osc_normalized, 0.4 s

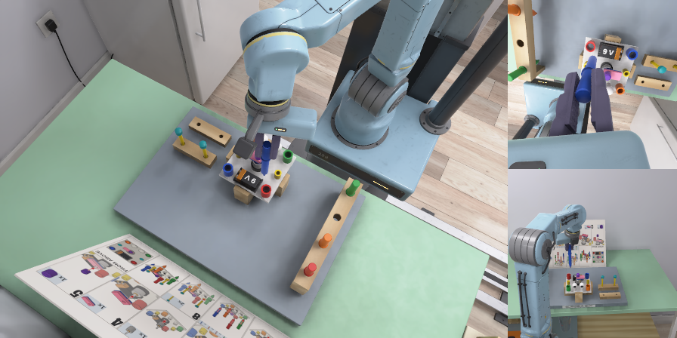R 449 -111 270, 30 11 -95, 37 -93 1, 13. Camera 713 26 852, -35 -20 -91, -51 86 1

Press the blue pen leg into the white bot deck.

[0.035, -0.434, -0.163, 0.000, 0.000, 0.000, 1.00]
